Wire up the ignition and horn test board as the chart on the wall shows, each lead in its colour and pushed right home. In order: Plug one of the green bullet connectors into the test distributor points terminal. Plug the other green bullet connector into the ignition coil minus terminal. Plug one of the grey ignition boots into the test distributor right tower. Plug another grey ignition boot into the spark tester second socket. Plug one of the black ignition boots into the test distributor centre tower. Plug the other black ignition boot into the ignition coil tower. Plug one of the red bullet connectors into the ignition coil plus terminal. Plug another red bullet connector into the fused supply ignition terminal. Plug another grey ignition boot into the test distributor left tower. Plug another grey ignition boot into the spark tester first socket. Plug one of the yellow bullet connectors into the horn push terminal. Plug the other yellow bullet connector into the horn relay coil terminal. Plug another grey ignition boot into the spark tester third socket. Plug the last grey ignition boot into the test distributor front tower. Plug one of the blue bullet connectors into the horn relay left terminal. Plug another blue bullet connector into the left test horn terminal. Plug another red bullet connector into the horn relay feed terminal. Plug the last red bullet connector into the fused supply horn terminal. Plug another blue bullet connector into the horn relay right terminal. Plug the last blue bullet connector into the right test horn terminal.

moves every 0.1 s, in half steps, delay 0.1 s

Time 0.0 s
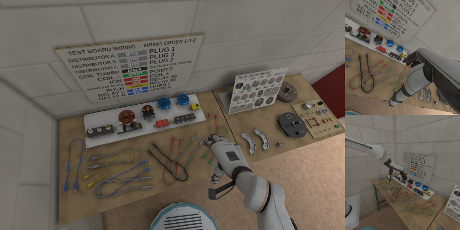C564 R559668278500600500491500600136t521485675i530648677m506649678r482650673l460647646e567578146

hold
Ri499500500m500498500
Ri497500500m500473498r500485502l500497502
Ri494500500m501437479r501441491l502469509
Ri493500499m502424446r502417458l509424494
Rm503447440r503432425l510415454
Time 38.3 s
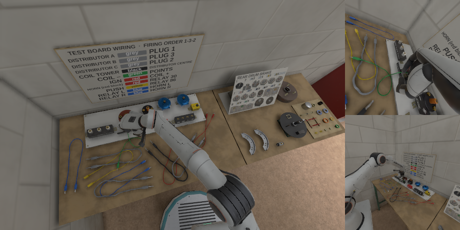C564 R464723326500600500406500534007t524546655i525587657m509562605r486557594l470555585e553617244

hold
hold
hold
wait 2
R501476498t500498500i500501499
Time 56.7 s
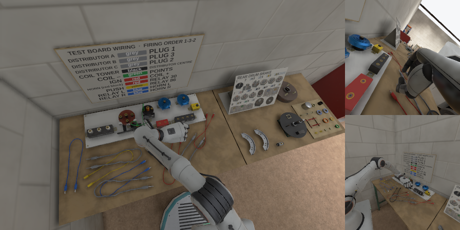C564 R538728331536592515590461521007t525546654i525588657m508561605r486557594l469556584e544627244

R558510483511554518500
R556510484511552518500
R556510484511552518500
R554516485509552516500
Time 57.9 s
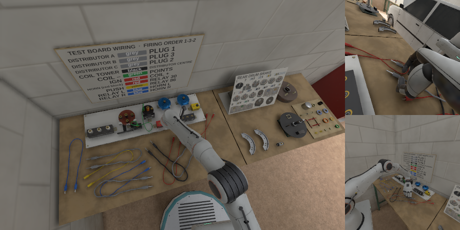C564 R559742324520598510581489443007t525546654i525588657m508561605r486557594l469556584e558630255

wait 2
Rt500497500i500502499
R504500501
R507502502501502502500i499502500
R509504504
R509504502
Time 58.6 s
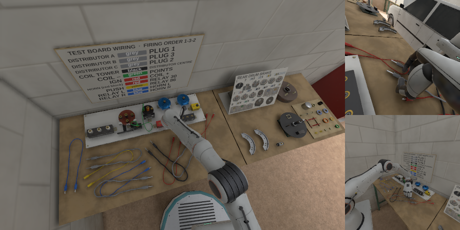C564 R560742325519598509581489442011t524544655i525589656m508562605r486557594l469556584e559630256

R507504502
R506506500
R504508501500502500500
R502508499
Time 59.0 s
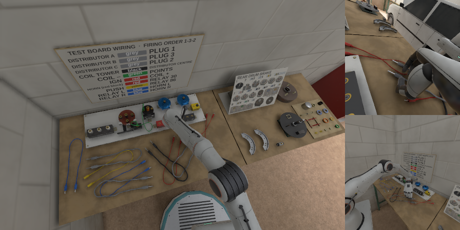C564 R561743326519598509581490442011t525543654i525590657m508562605r486557594l469556584e559631256

R502508499
R501510498
R501508498
R502506499
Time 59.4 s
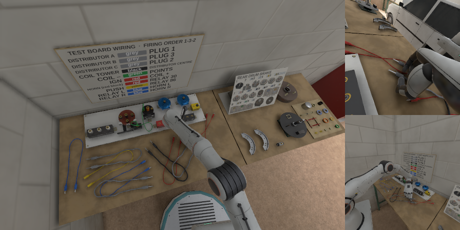C564 R561746326519598509580489441011t525543654i525590657m508562605r486557594l469556584e559633257

R502504499
R501504498
R503506497
R502498499
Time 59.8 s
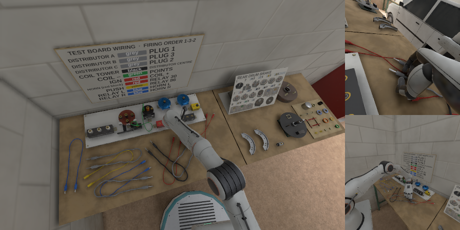C564 R561747326519598509580490441010t525544654i525590657m508562605r486557594l469556584e559634257

Rt499499502
R503498497
hold
hold
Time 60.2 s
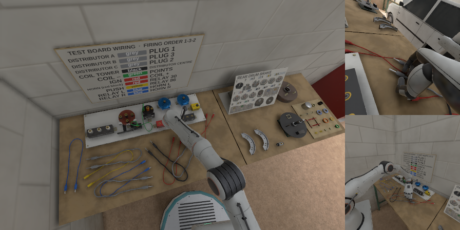C564 R561747326519598509580490441011t524543655i525590657m508562605r486557594l469556584e559633257

hold
Rt500503500i501497500
Rt500505500i501495500
Ri500495500
Rt500503500i500495500
Rt500502500i501494500
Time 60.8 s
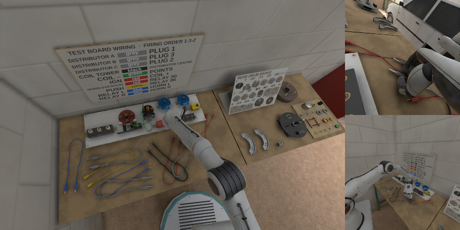C564 R561747326519598509580490441005t525547655i525586657m508562605r486557594l469556584e559633257

Rt500502500
Rt500503500i501494500
Rt500501499i500497499
Rt501506497i501493496m500500497r500501497l501500498
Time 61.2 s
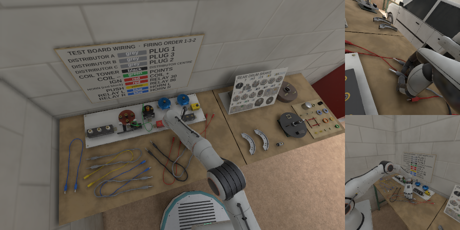C564 R561747326519598509580490441001t525549655i526581658m508561605r486557594l469556584e559633257

R502500499t501511495i502488494m501500495r500500496l501501496
Rr500500496
Rt501507497i501493496m500500495r500500496l501501496
Rt500504499i500495498m500500496r500500496l500500497
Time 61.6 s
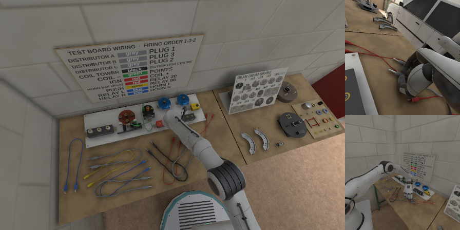C564 R561747326519598509580490441000t525550654i527579657m509562601r486557590l470557581e559634257

Ri500496498m500501497r500501497l500500497
Rl500500499
Rm500500501r499501501l500500501
R501492498m500500502
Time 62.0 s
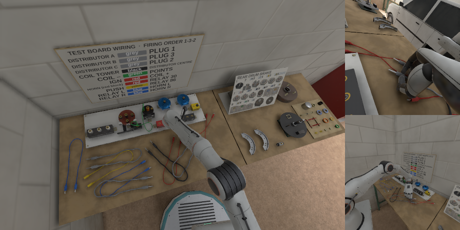C564 R561747326519598509580490441000t524550655i526579657m509562597r486558586l470557578e559633257

R501482498m500500503r500500502l501499502
R502470499r500500502
R502462499t501505498i501495498
R502456499i501494497
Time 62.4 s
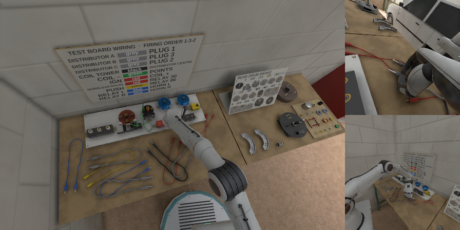C564 R561744326519598509580490442000t524550655i526579657m509562599r486558588l470556580e559631257

R501458498t501506498i501493497m500500499r500500499
R501472498500500500500
Rt500508497i501492496l500500499
R504498499
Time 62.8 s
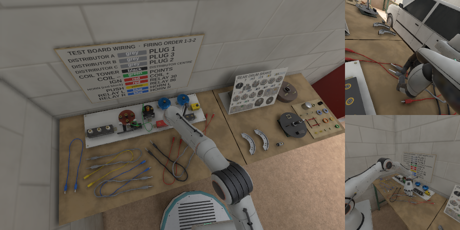C564 R561736326519598509581490442000t524550655i526579657m509562599r486558588l470556580e560627255

Rt501509496i502491495m500500499r500501499l500501499
Rt501510496i502490495m500500498r500501498
Rm500500497r500501497l501501498
R501488498t501511495i502489494m500500496r500501496l501501497
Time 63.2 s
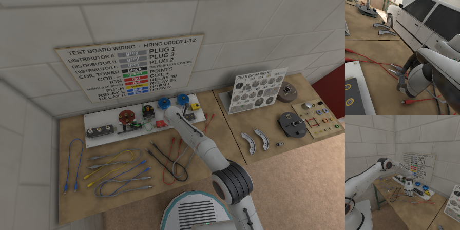C564 R561736326519598509580490442000t524551655i526579657m509562597r486558587l469557579e560627255

R502468499m500500496r499501496l501501497
R500436500498494501500m500500496r499501496l500501497
R497406503494488502500t501512494i502488493m500501496l500501497
R493388506490478503500t502513494i503487493r500502497
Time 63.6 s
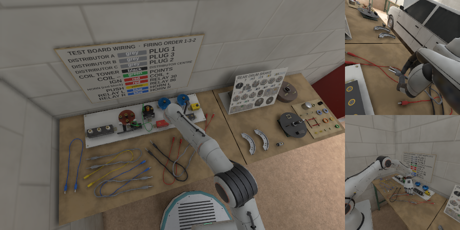C564 R561726326518598509582489444000t524551655i526579658m510562592r486559582l469559574e561623253

R491382507487468504500t502514493i503486492
R491382505485462504500r500501500
R491382505485462504500t501515493m500500501l500500501
R493382504485462504500i502485491m500500502r500500501l501499501
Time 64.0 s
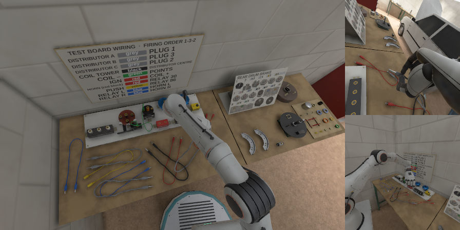C564 R558701327513599503594488467000t525551655i527579658m510563590r486561580l469559573e563611246

R492382502487462504500t502516492i503484490r500499501l501499501
R492380500487462504500
R492380500487460504500t502517492i502483490
R493382498487460504500
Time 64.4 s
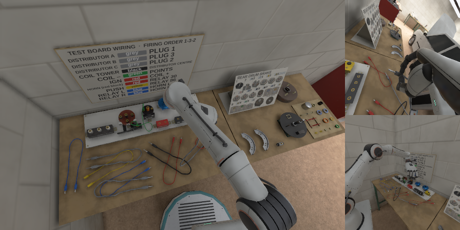C564 R556675327510599496599490497000t525551655i533578657m510563592r486560582l469558574e566602238

R495382497487462504500t502519490i495484489r499501500
R495382495489462505500
R494382493489460505500t506520489i495484489m500500499r500501499
R495386491491460505500
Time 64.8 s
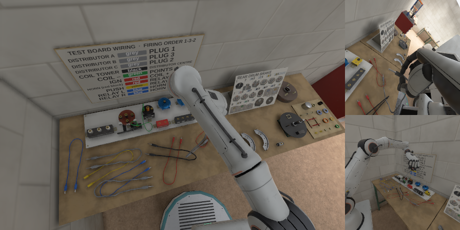C564 R554650327509599489596495527000t522551655i528578657m510563592r485560582l469558574e569596231

R497396490491464505500t507521489i503481488l500501499
R500410492493472504500
R500428494497484503500t505522487i504480487m500501499r499501499
R501446496499492502500
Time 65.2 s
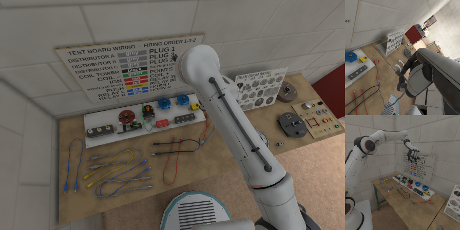C564 R553629325509598485587500549000t524551656i526578657m510563591r486561581l469559573e571593228

R501462496
R503480497
R503492497
hold
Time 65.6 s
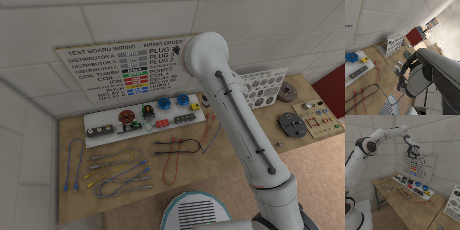C564 R553622325509598485586500551000t524551655i528578657m510564590r485561580l469559573e570594229

hold
hold
hold
hold
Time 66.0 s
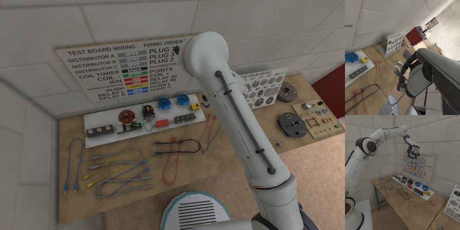C564 R553622325509598485586500551000t524551655i528578657m510564590r485561580l469559573e570594229

R505498496
hold
Rt505523487m500500499r500500499l500500499
hold
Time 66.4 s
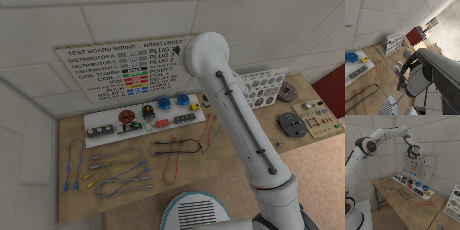C564 R553622324509598485586500551000t524551655i528578657m510564590r485561580l469559573e570594229

hold
hold
R504488499
R501474498500498500500
R496458493500494500500
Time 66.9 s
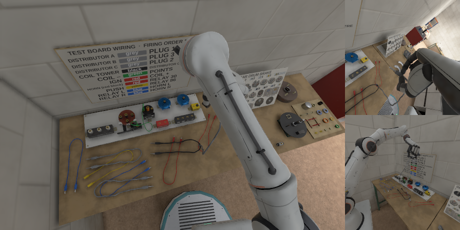C564 R553621325509598485586500551000t524551655i528578657m510564589r485561580l468559572e570594230

R490450488500486500500
R478450481500474500500
R466456474498464499500
R461458472500460500500
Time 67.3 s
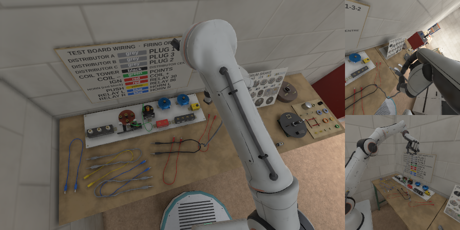C564 R550612323511598486580500560000t524551655i528578657m510564589r485561580l468559572e568595229

R461460472502458501500
R462460469502458501500
R460462468502464501500
R454468461503478503500
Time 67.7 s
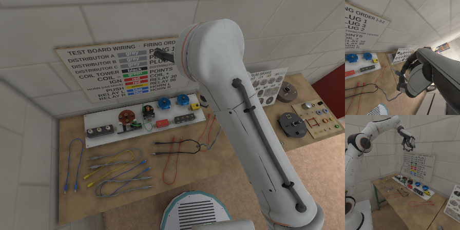C564 R542604317516598489557500582000t524551655i528578657m510564589r485561580l468559572e570589220

R448476450501488504500
R435480442496482501500
R429480439491468498500
R437486447489454499500
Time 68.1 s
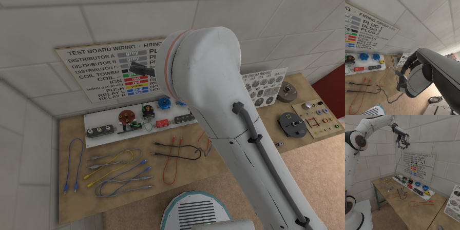C564 R530598307516598492544500590000t524551655i528578657m510564589r485561580l468559572e568587215

R451492460487446499500
R457492466488442501500
R455494467490442503500t506523487
R456494463492442502500
